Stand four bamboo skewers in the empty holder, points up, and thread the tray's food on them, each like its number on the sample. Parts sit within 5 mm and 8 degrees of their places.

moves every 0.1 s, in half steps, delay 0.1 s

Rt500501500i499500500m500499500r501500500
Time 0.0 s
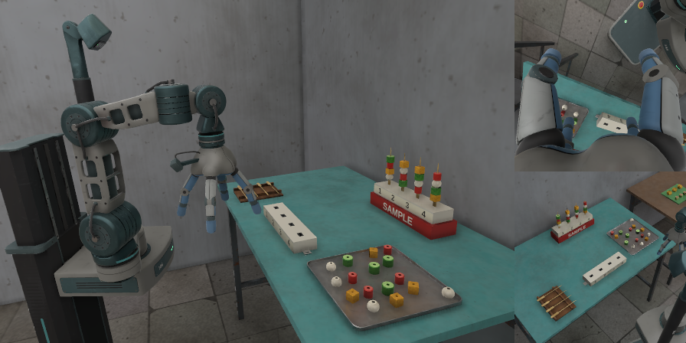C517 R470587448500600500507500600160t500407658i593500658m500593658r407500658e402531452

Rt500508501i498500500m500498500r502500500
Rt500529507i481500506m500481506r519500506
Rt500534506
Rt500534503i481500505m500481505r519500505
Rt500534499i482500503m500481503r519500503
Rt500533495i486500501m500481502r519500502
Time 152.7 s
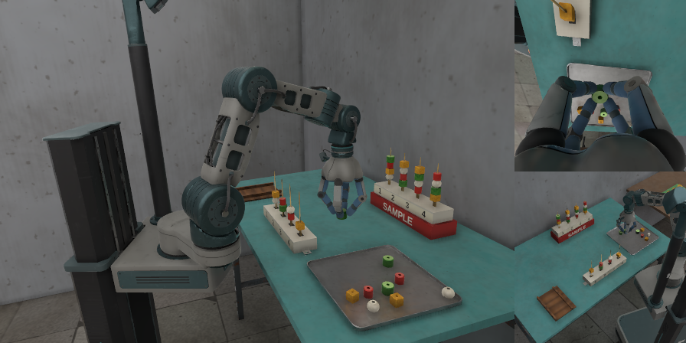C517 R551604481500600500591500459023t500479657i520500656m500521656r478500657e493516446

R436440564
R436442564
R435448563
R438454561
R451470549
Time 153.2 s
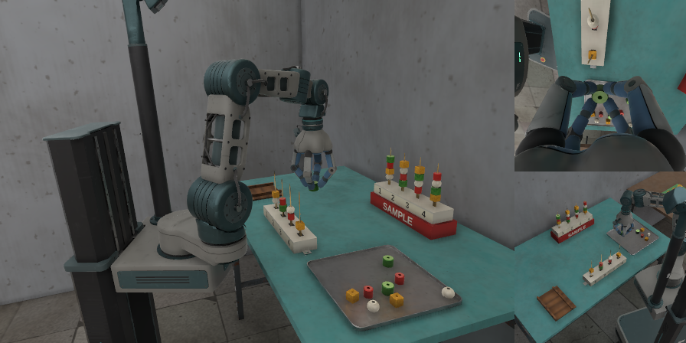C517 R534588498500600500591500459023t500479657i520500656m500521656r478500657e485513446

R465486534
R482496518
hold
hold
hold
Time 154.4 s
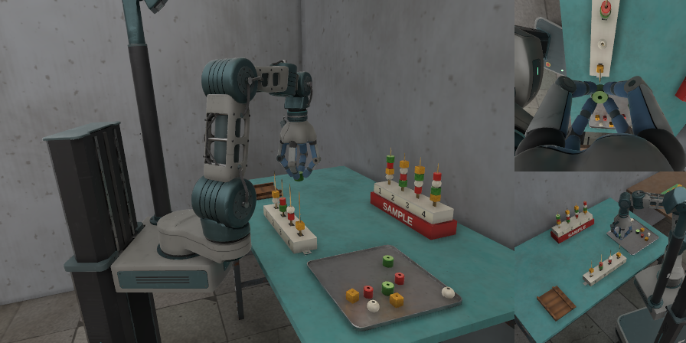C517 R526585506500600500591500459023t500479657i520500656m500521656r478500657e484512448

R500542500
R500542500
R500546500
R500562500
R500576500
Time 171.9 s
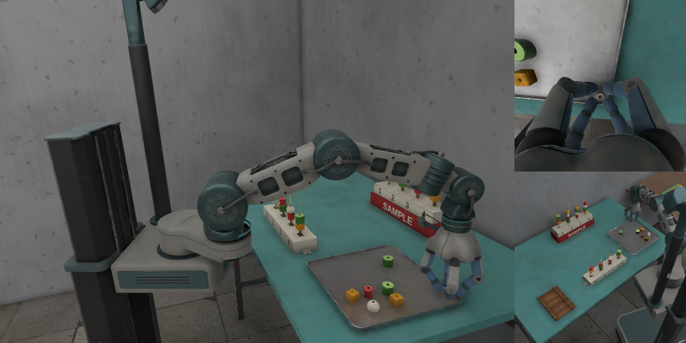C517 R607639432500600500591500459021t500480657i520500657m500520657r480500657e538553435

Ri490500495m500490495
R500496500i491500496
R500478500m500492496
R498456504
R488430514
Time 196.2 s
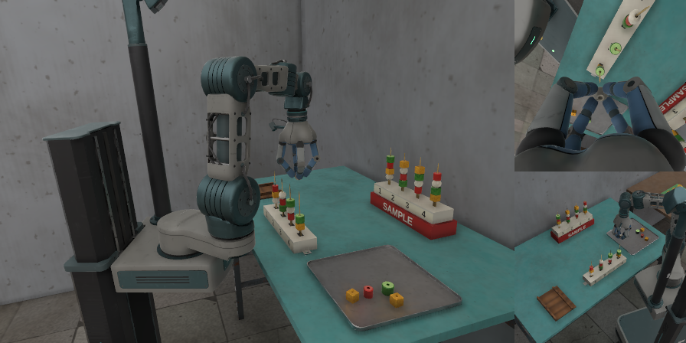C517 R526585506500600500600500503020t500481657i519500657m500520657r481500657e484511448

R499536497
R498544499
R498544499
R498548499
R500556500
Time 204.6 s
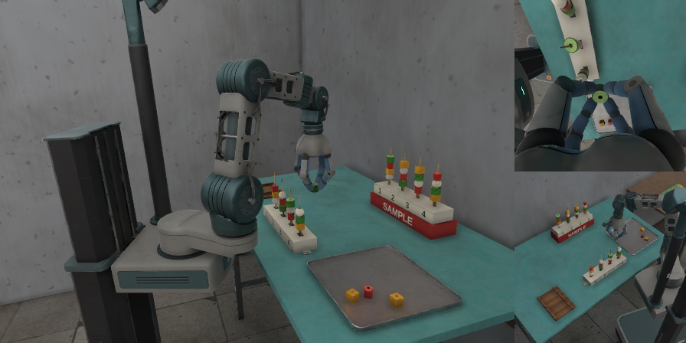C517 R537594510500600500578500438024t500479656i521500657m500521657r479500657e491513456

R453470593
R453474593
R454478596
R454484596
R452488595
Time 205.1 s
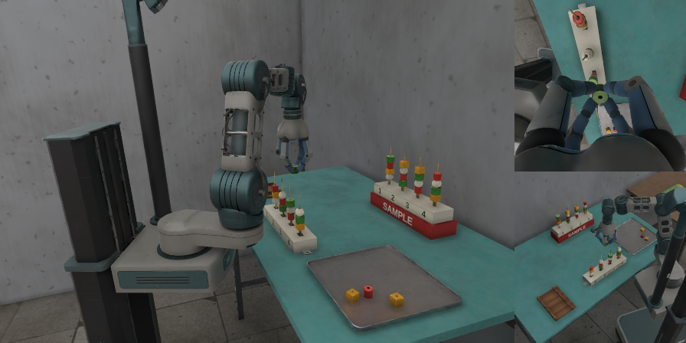C517 R524586535500600500578500438024t500479656i521500657m500521657r479500657e492514471

R452492595
R453496593
R460498580
R471500557
R484500532
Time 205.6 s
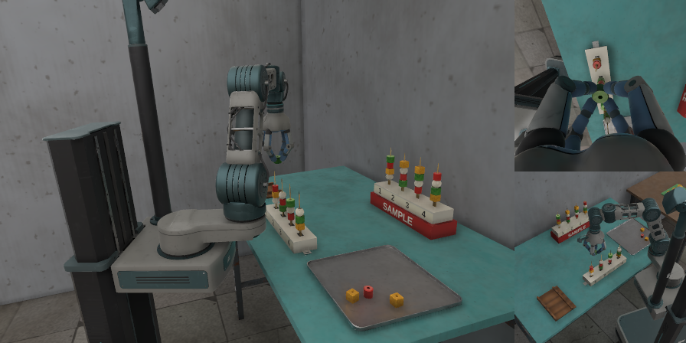C517 R511584559500600499578500438024t500479656i521500657m500521657r479500657e492517490

R494500513
hold
hold
hold
hold
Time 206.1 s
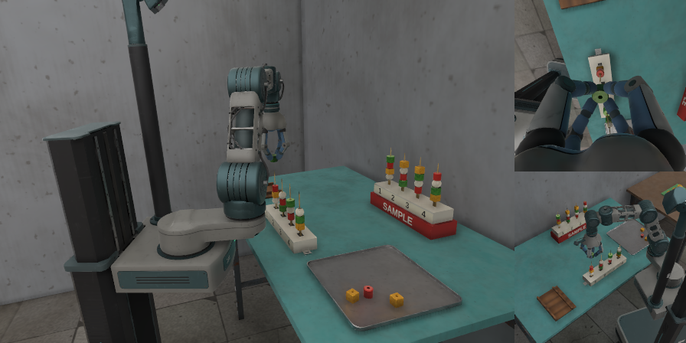C517 R509584563500600500578500438024t500479656i521500657m500521657r479500657e492517493

hold
R500520500
R500540500
R500548500
R498546499
R498556499
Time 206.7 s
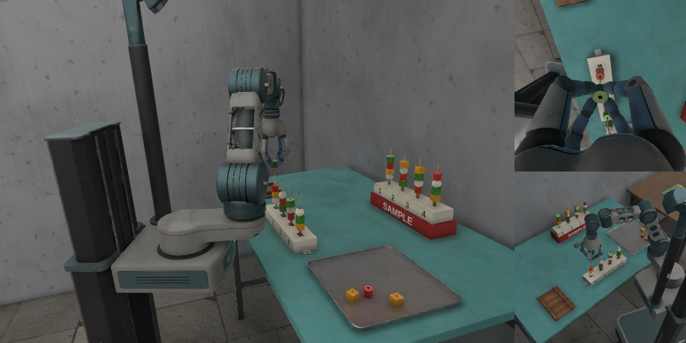C517 R509590563500600500578500438024t500479656i521500657m500521657r479500657e492518494

R500566500e505516507
R500562500
R500546500
R498526499
hold
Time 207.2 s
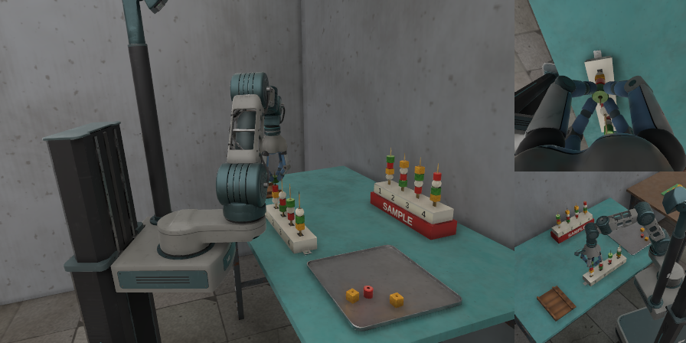C517 R509606563500600500578500438024t500479656i521500657m500521657r479500657e493521496

hold
R500498500
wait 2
R500500500t500501499i497500498m500496498r504500498
R500502500t500501500i499500500m500501500r499500500
Rt500498500i502500500m500502500r498500500
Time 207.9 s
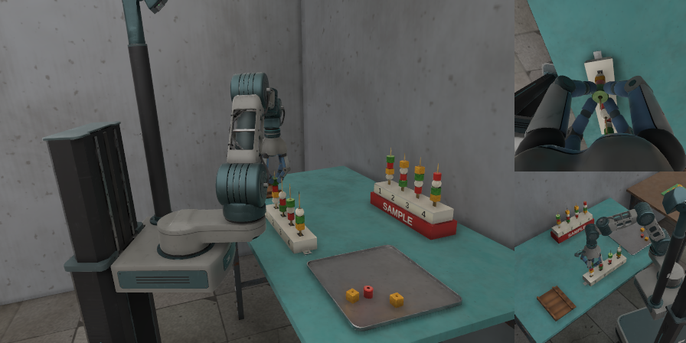C517 R509607563500600500578500438024t500478656i521500657m500521657r479500657e493521496

R500498500t500497500i503500500m500503500r497500500
R500480500i503500500
R501456498m500502500r498500500
R506428487t500498500i502500500m500502500r497500500
R512414472t500498501i502500501m500502501
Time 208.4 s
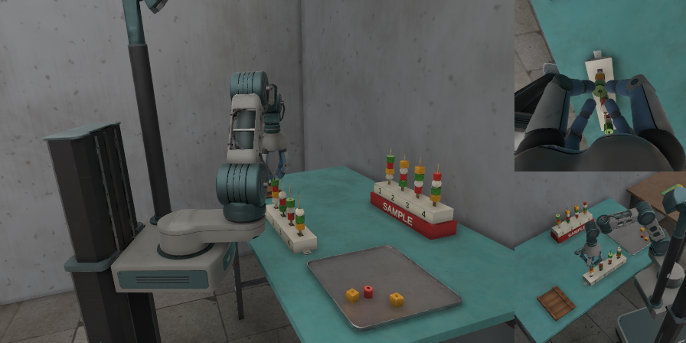C517 R509601563500600500578500438031t500475656i525500657m500525657r475500657e493520495

R527434442500498500500
R540464415500494500500i502500501r499500501
R546486400500486500500t500499500i501500500m500501500
R547496398497480501500
R547500398497478501500
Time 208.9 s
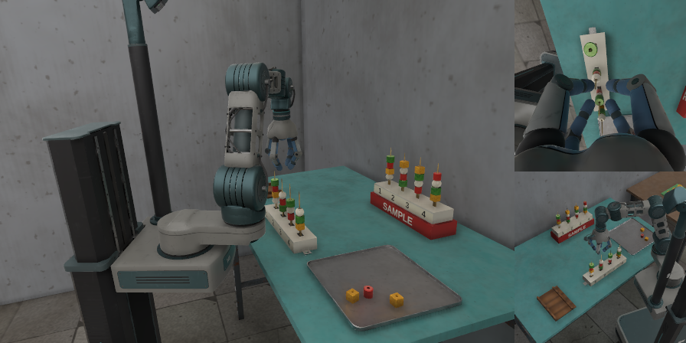C517 R518589544500600501583500444035t500473657i527500658m500527658r473500658e493515479

R549502399500478500500
R548504396500476500500
R547508398498476499500
R548514401498476499500
R549518399498476499500
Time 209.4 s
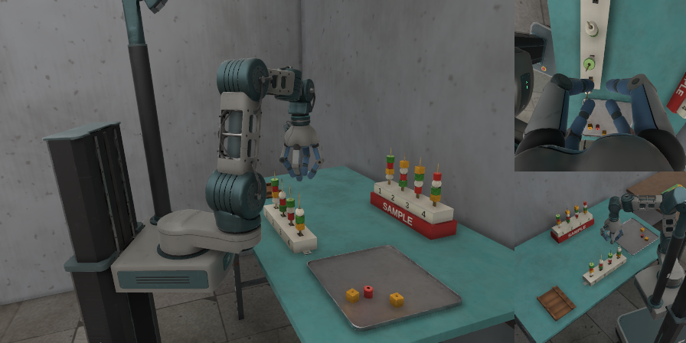C517 R531590517500600501593500463036t500472657i527500657m500527657r473500658e491512460

R547522398500476500500
R545526402500476500500
R545532402498476499500
R544536404498476499500
R544538404500476500500
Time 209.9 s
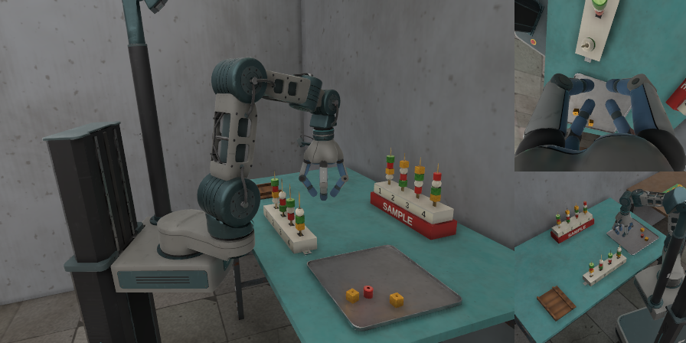C517 R544598491500600500599500485036t500472657i527500657m500527657r473500658e489512449

R545540406500476500500
R545542406498476499500
R545540406498476499500e522516473
R543540405498478499500
R542542403500478500500
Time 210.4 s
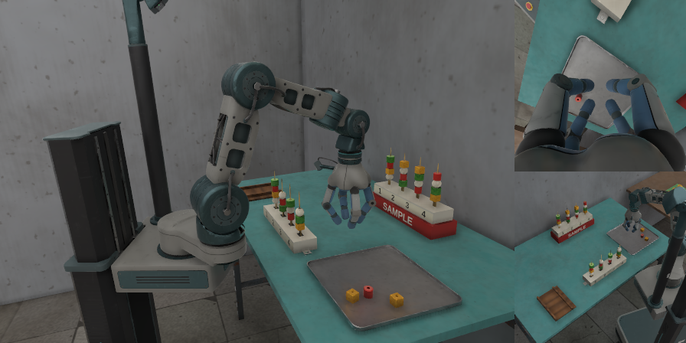C517 R556608465499600500600501507036t500472657i527500657m500527657r473500658e493515442

R545542406501476498500
R545540406499476497500
R543540405498476499500
R544542408498478499500
R540550417501484498500
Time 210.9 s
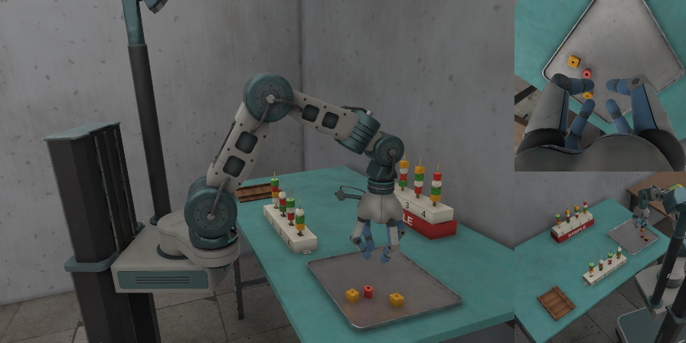C517 R568620440499600500596501528036t500472657i527500657m500527657r473500658e503520435

R531556430501490498500
R520552456498494499500
R510544480
R504526497
hold
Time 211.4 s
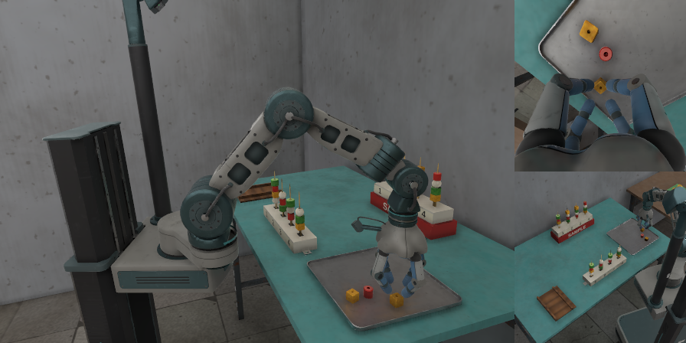C517 R574633427499600500594501535036t500472657i527500657m500527657r473500658e513528429

hold
hold
hold
R502514501
R501530503
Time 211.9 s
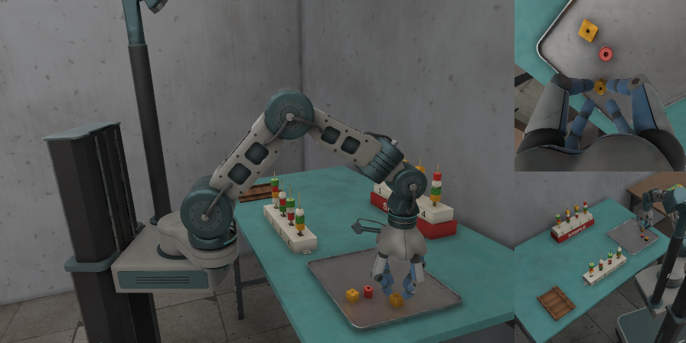C517 R574633427500600500594500535036t500472657i527500657m500527657r473500658e514529429

R501534503501500498500
R499528502
R498516499
hold
R500500500
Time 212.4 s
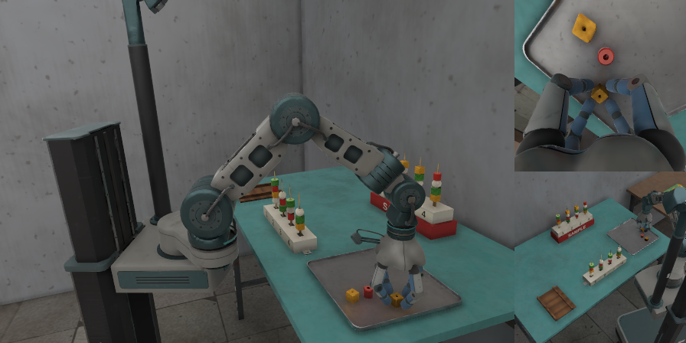C517 R574640428500600500594500535036t500472657i527500657m500527657r473500658e516531429

hold
Rt500504500i495500500m500495500r506500500
hold
Rt500504500i495500500m500495500
Rt500504500i495500500m500495500r505500499
Rt500504500m500496500
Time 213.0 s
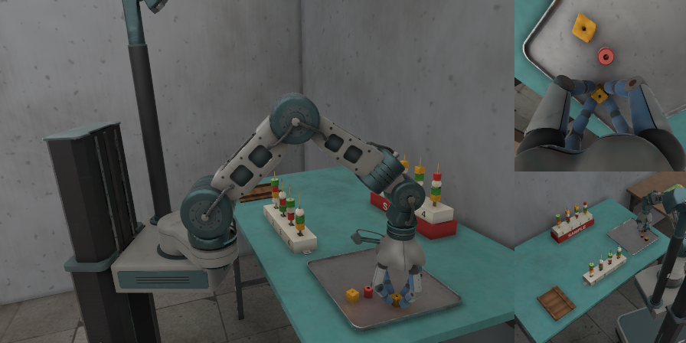C517 R574640428500600500594499535028t500476657i523500657m500523657r478500658e516531429

Rt500499500i499500499m500499499r502500499
Rt500502499i495500498m500495498r506500498
Rt500504498i491500496m500491496r510500496
R500496500t500505498i491500496m500492496
R500478500
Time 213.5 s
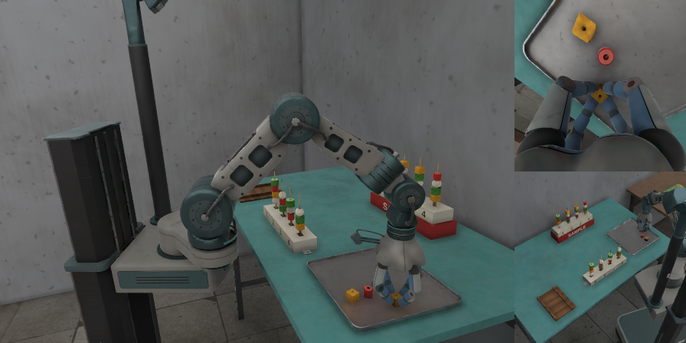C517 R574640428500600500594499535021t500479657i520500657m500519657r481500657e516531429

R498456504
R493432514i493500497e467474503
R485418530e457468510
R472424555500502500500
R460442579
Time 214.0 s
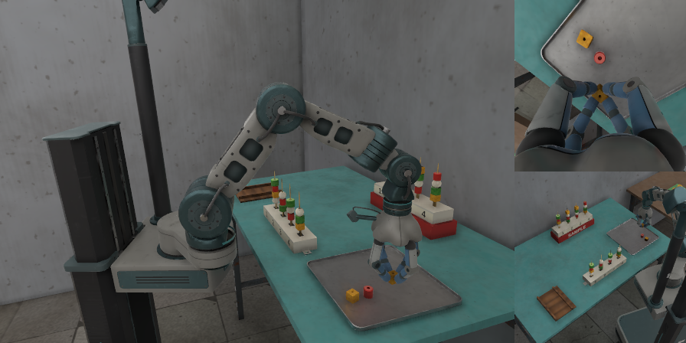C517 R572624432501600500594499534020t500479656i519500656m500519656r482500657e509525430

R456454592
R454458591501502503500
R454458591
R454458591499502502500
R453458593
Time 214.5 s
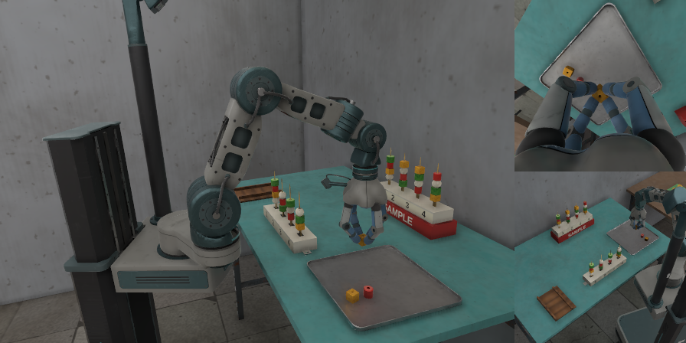C517 R560612456501600500594499533020t500479656i519500656m500519656r483500657e497517438

R456458592502502501500
R456458592502502501500
R454458591
R454458591499502502500
R454458591
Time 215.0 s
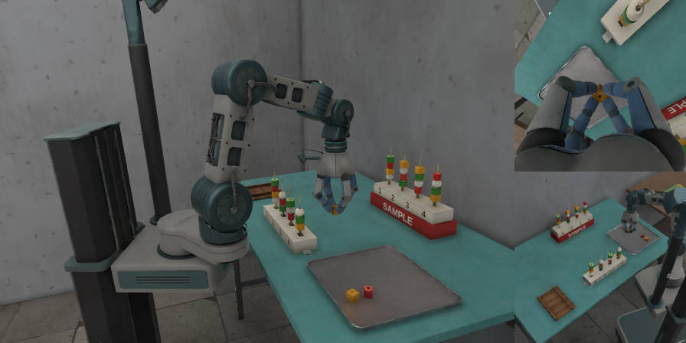C517 R548602478501600500595499531020t500479656i519500656m500519656r483500657e489513444

R456458592501502503500
R456460592502502501500
R453464593
R452466595
R454472596499502502500
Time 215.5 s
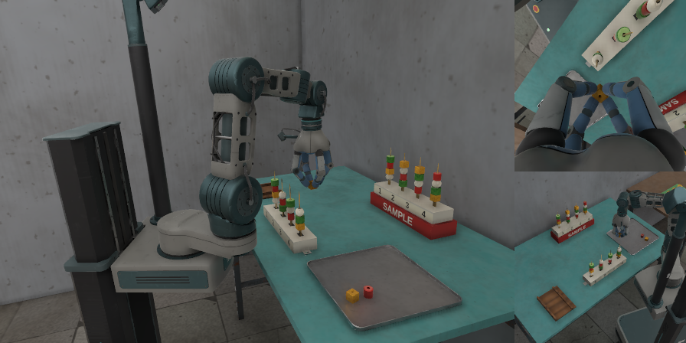C517 R535590505501600500596499530020t500479656i519500656m500519656r483500657e487512451

R454478596
R451482596502502501500
R451486598
R451490596
R457496590500502500500
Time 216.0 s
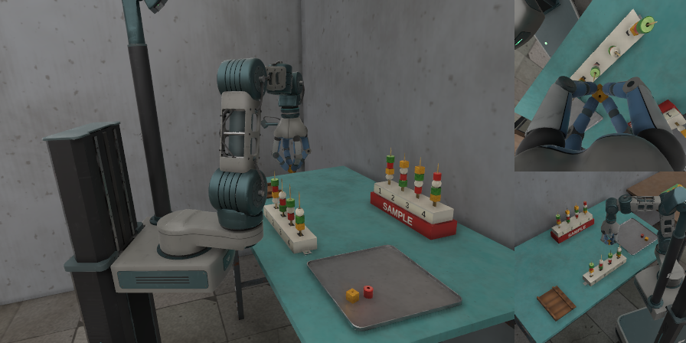C517 R522585530500600500596500528020t500479656i519500656m500519656r483500657e490512464

R465498570e508514551
R477498546
R487500521
hold
hold
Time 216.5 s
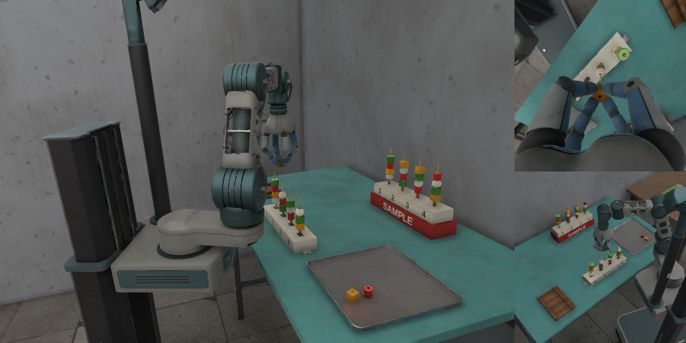C517 R514584544500600500596500527020t500479656i519500656m500519656r483500657e492515476

hold
hold
hold
hold
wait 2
R503520499
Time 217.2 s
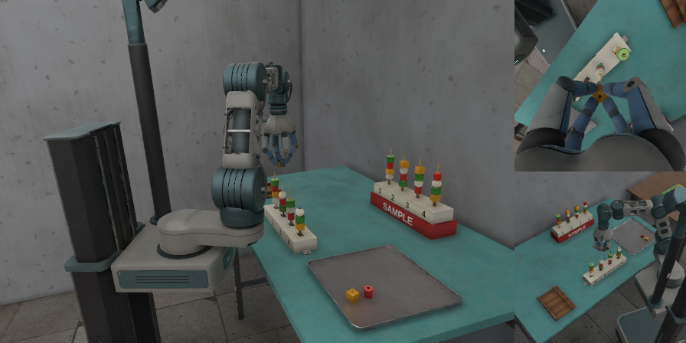C517 R515584544500600500596500527020t500479656i519500656m500519656r483500657e492515476

R503540499
R501548498
R500546500502498501500
R500554500
R500564500
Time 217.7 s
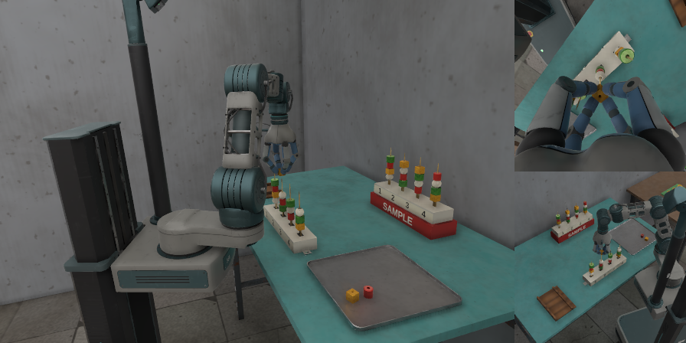C517 R515593544500600500596500528020t500479656i519500656m500519656r483500657e492516477

R500560500500500500500
R500548500
R501526498
hold
hold
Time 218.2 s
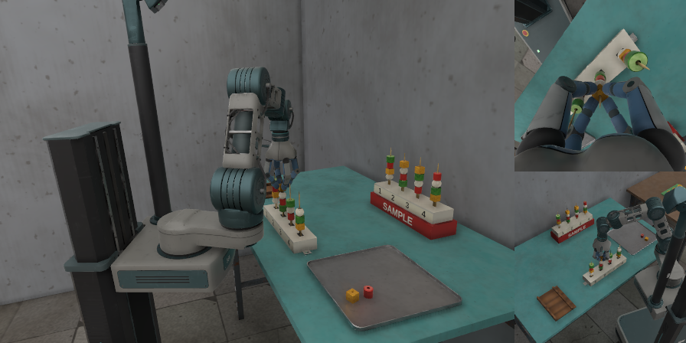C517 R515607544500600500596500528020t500479656i519500656m500519656r483500657e493518480

hold
R500500500i496500498m500496498r505500497
R500502500t500501499i499500499m500499499r502500499
Rt500499500i501500500m500501500r499500500
R500502500t500496500i503500500m500503500r497500500
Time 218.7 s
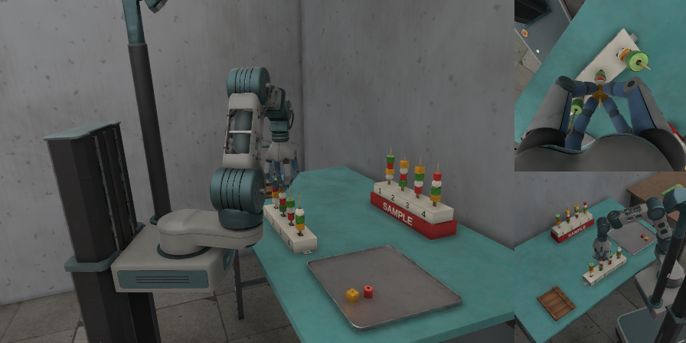C517 R515607544500600500596500528021t500479656i519500656m500519656r482500657e493518480

R500502500t500495500i505500500m500505500r495500500
R500500500i504500500m500504500
R500482500t500498500i504500500m500503500r494500500
R501456498t500499501i503500501m500503501
R503430490t500499501i503500501m500503501r496500501
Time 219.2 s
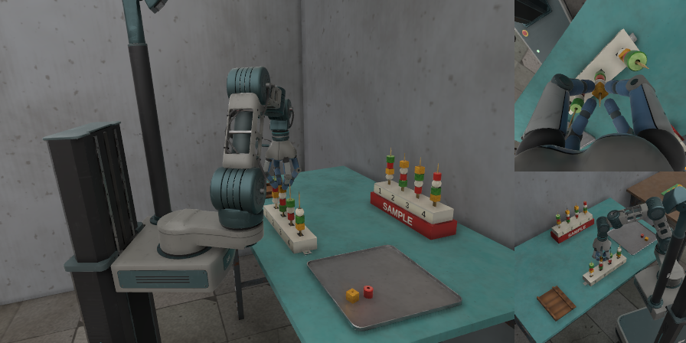C517 R515606544500600500596500528031t500474656i524500657m500524656r477500657e493517479

R509416478t500499501
R522434448500504500500
R533462420500508500500t500499500i501500500r499500500
R540484402500512500500m500501500
R540494399497518501500
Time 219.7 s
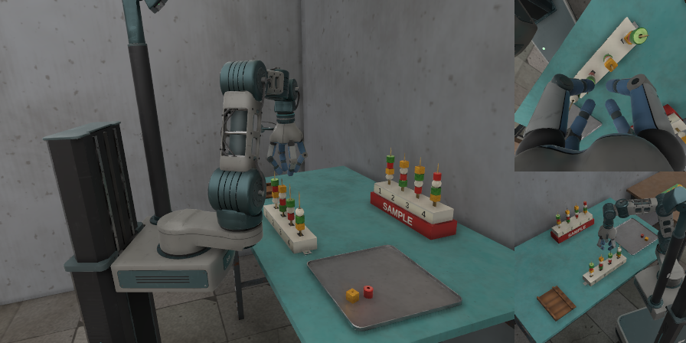C517 R521589531500600501597500524035t500473657i527500657m500526657r473500657e491513468

R540500399497522501500
R541502400500522500500
R541502397500522500500
R540506399498522499500
R540512402498522499500
